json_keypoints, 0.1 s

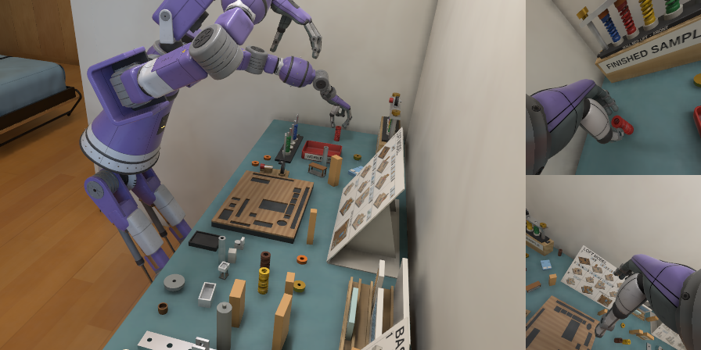R 462 -26 1304, 0 0 -100, 100 0 0, 96, tips 15 -12 123, 21 106 124, 4 106 125, -13 107 122. L 567 606 874, 0 -1 -100, -87 -50 0, 36, tips 15 -22 124, 24 -72 126, 7 -73 125, -10 -40 66. Base. Camera 688 -1196 1552, -21 86 -47, 96 27 6
{"right": {"points": [462.2, -26.0, 1424.1, 404.2, -25.9, 1304.1, 520.2, -25.9, 1304.1], "thumb": [14.9, -12.0, 123.1], "index": [21.1, 105.6, 124.2], "middle": [3.9, 106.3, 125.3], "ring": [-12.5, 106.7, 121.6]}, "left": {"points": [567.0, 606.2, 994.4, 543.0, 591.6, 874.4, 591.5, 619.6, 874.4], "thumb": [15.1, -21.6, 123.9], "index": [23.5, -72.4, 125.7], "middle": [6.6, -72.8, 125.5], "ring": [-9.9, -40.4, 66.0]}, "base": [0.0, 0.0, 0.000]}

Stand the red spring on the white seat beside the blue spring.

{"right": {"points": [461.9, -26.0, 1424.0, 403.9, -25.9, 1304.0, 519.9, -25.9, 1304.0]}, "left": {"points": [566.9, 606.1, 975.4, 543.1, 591.6, 855.4, 591.5, 619.6, 855.5], "thumb": [15.2, -21.7, 123.9], "index": [23.5, -72.9, 125.6], "ring": [-9.9, -40.4, 66.1]}, "base": [-0.1, -0.1, 0.000]}
